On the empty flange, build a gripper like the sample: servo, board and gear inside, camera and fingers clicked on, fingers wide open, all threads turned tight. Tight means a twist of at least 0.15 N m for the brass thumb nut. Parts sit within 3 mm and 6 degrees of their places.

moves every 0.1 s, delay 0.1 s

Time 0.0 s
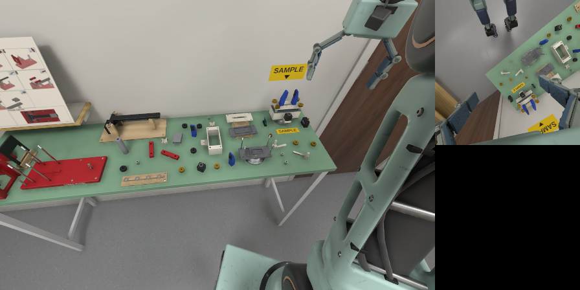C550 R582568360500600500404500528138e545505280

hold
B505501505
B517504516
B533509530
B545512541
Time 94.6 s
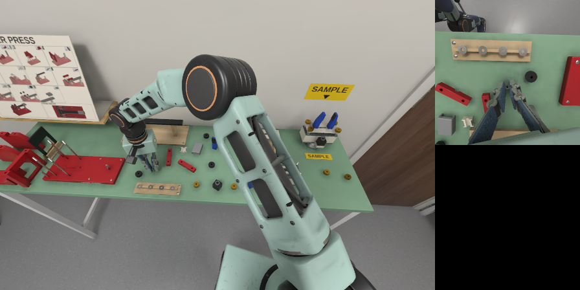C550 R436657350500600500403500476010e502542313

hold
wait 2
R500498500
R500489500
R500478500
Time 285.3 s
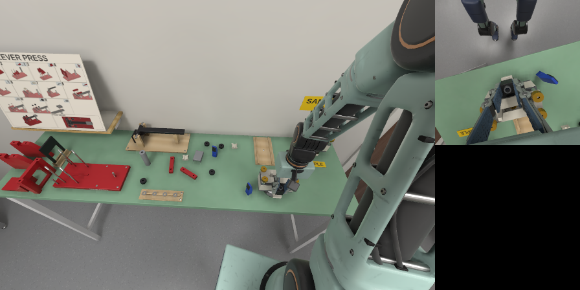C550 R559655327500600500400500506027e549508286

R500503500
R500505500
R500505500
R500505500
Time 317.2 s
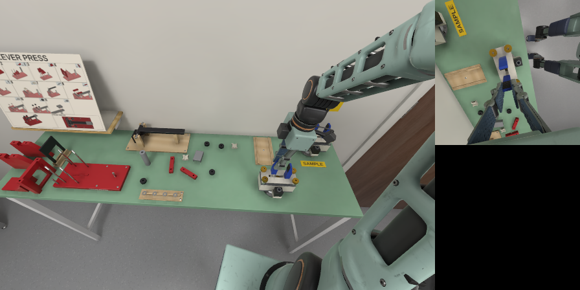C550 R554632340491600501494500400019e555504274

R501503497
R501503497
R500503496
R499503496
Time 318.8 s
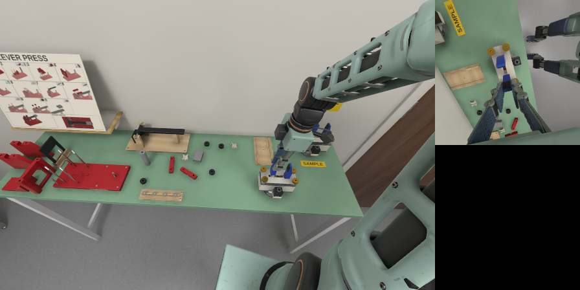C550 R553632339492600500494500400019e554504273

R499503503
R500503503
R500503501
R500503499
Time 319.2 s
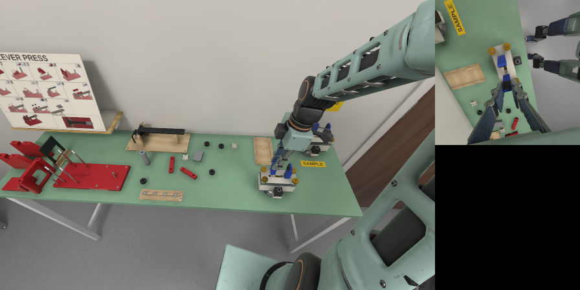C550 R553632339491600500494500400019e554504274

hold
hold
hold
R500503501
R501502502
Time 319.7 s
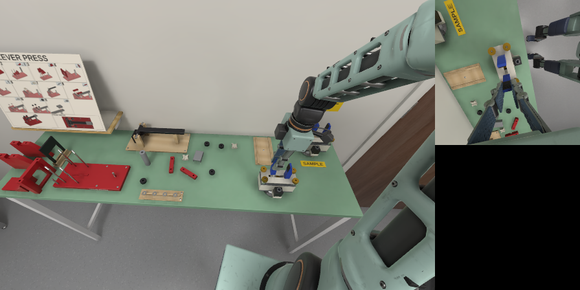C550 R553632339491600500494500400019e554504274

R501503502
R501503502
R502503502
R503503502
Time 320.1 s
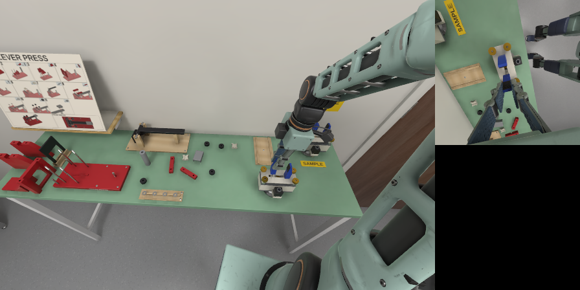C550 R553632340491600500494499400019e555504275

R503503502
R504503502
R504502501
hold
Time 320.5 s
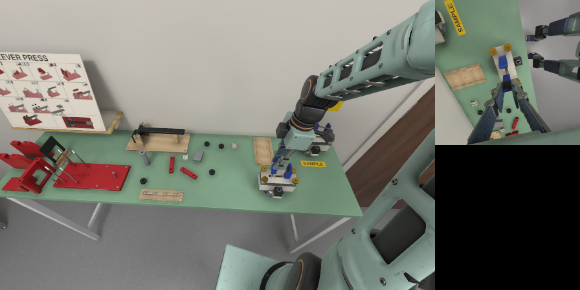C550 R554632340490600500494499400019e555504275

hold
R502503500
hold
R502503500
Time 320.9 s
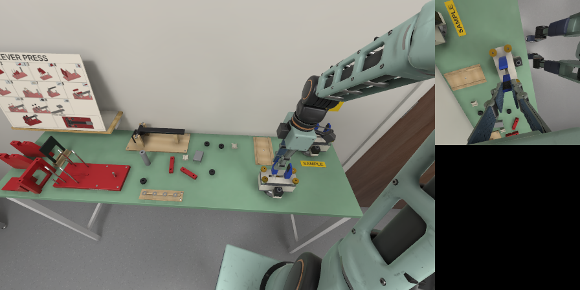C550 R554632340491600500494500400019e555504274

R502502499
R502502498
R501503498
R500503497
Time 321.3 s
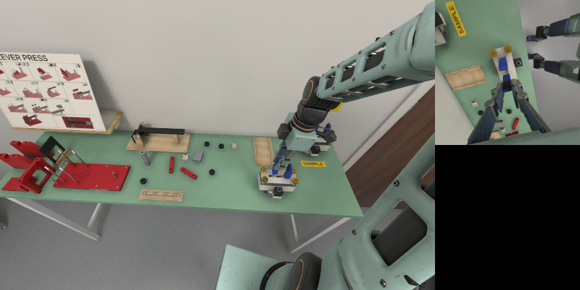C550 R554632339491600501494500400019e555504274

R499503497
R499503496
R498503496
R498503497
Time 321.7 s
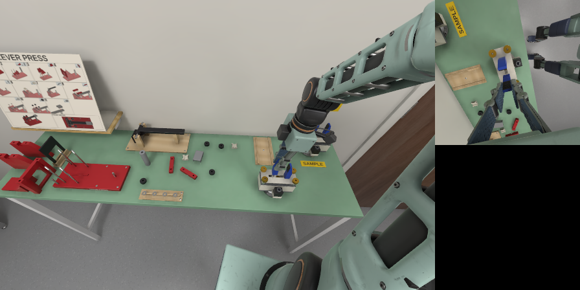C550 R554632339491600501494501400019e554504273

R497503497
R497503498
R498503499
R498503500
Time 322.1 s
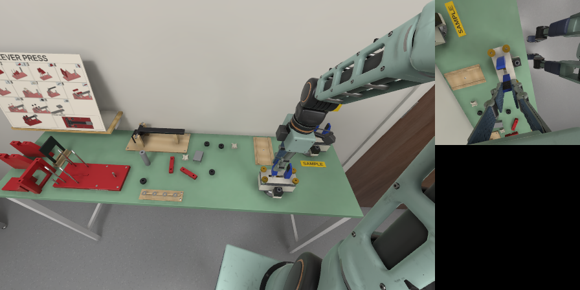C550 R553632338492600501494501400019e554503273

R497503500
R498503500
R499503501
R499503501
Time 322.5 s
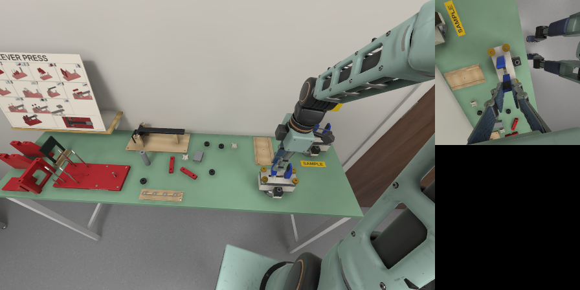C550 R553632339492600501494500400019e554504273

R499503502
R500503503
hold
R502503502
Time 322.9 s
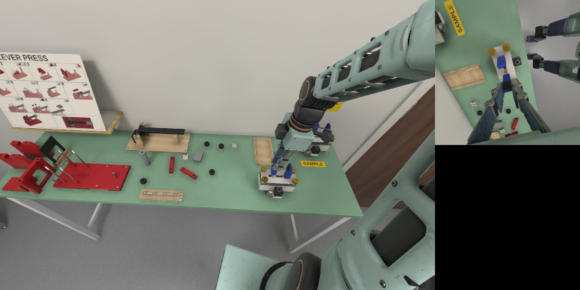C550 R553632339491600500494499400019e555504274

hold
R500503500500501500500
R500503500500502500500
R500503501501500500500
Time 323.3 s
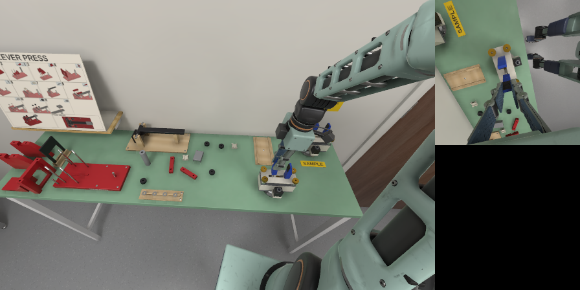C550 R553632339491600500492499400019e555504274

R500502501501497500500
R500503500500497500500
hold
R500503500500502500500
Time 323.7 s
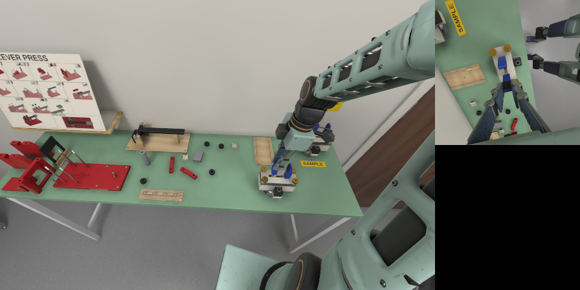C550 R553632339491600500496499400019e555504274

R500502500501504500500
R500502501501502500500
R500503501500498500500
R500503500500496500500
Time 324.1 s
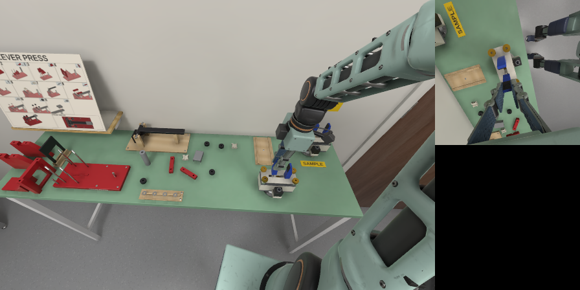C550 R553632339491600500493500400019e555504274

hold
R499503501501501500500
R500503502500504500500
hold
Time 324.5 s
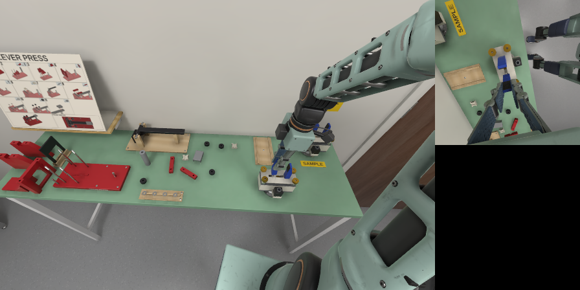C550 R553632339492600500494500400019e555504274

R499502501500499501500
R500503501501497501500
R501503501501497500500
R500503501500500500500
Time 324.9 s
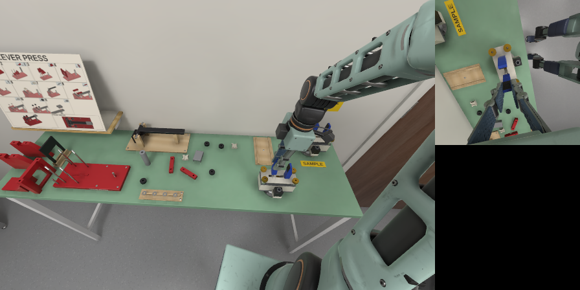C550 R553632339491600500496500400019e555504274

R500503501500503500500
R501502501501503500500
R501502501501500500500
R501503500501497500500
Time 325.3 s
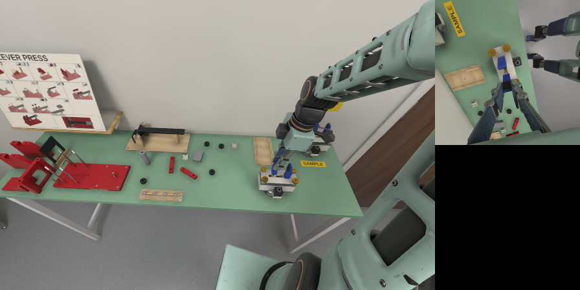C550 R554632339491600500493499400019e555504274

R501503500500497500500
R500503500500500500500
R500502500500503500500
R500503499
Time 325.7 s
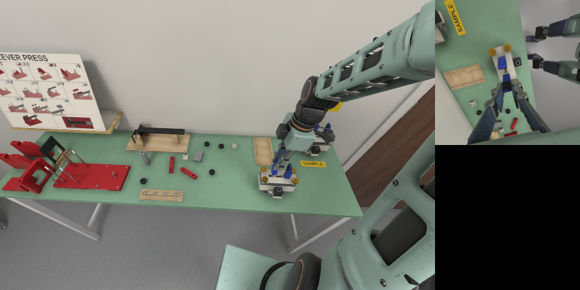C550 R553632339491600500495499400019e555504274

hold
R499503500500498500500
R498503500500497500500
hold
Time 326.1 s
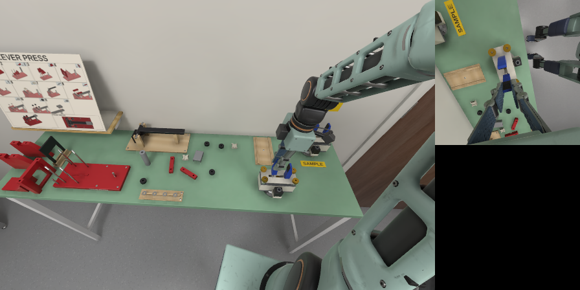C550 R553632339491600500495500400019e555504274

R499502500500502500500
R499503501500504500500
R500503502500502500500
R500503502500498500500
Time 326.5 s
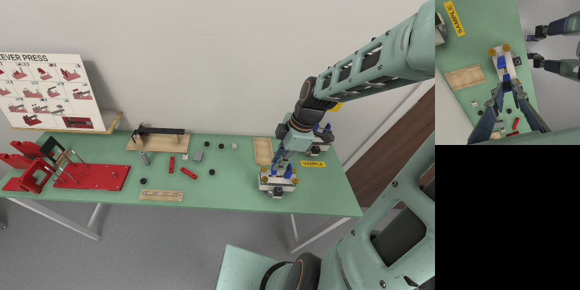C550 R553632339491600500493500400019e555504274

R501503501500496500500
R502503502
R501502502501501501500
R502503502501504500500
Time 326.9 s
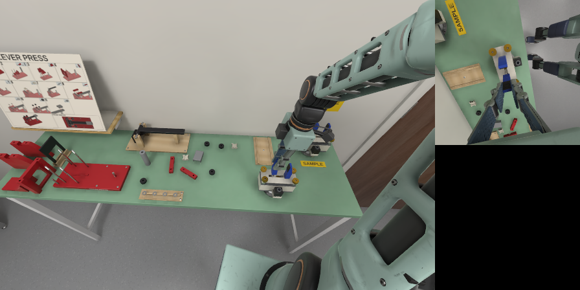C550 R553632340491600500495499400019e555504275

R502503500
R502502500501500500500
R502502499500497500500
R502503499500497499500
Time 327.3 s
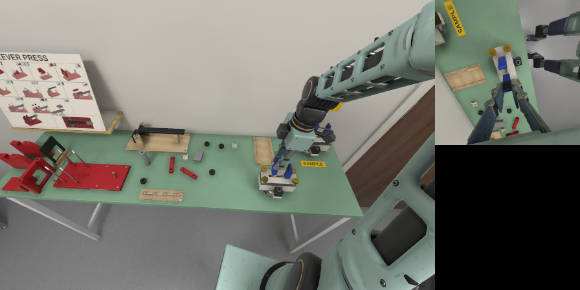C550 R554632339490600500495500400019e555504274

R501503499500500499500
R500503498500503499500
R500503497500503500500
R499503497499500500500
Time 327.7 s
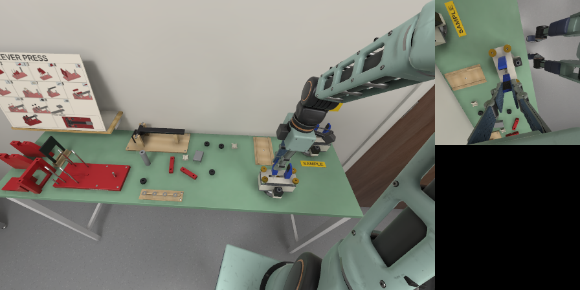C550 R554632339491600501493501400019e555504273

R499503498499497500500
R498503498499497500500
R497503498
R497503499499502500500
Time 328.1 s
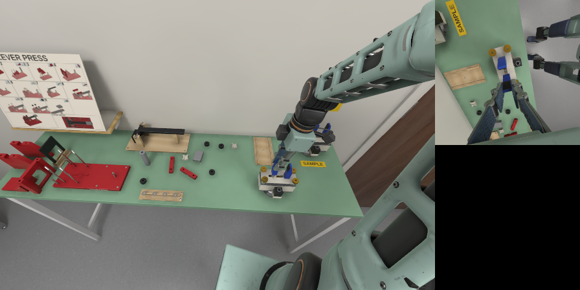C550 R553632339492600501496501400019e554504273

R498503501499504501500
R500503499
hold
hold
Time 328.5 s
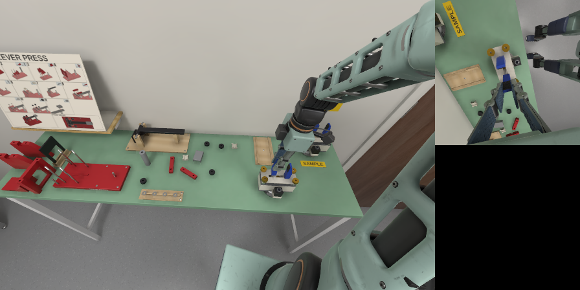C550 R553632339491600501492500400019e554504273

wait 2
R499503500
R498503501500497500500
R498503502500496500500
R499503503
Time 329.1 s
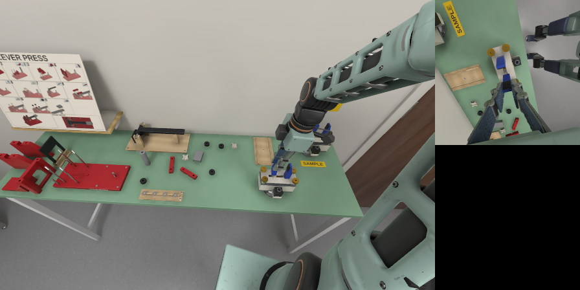C550 R553632339491600500495500400019e554504274

R500503503500502500500
R501503503500504500500
hold
R501502502501499501500
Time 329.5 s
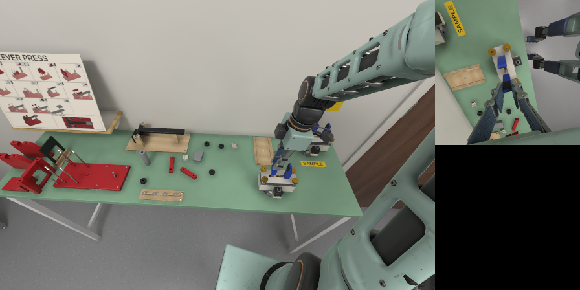C550 R553632340492600500492499400019e555504275

R501502502501497501500
hold
hold
R500503502
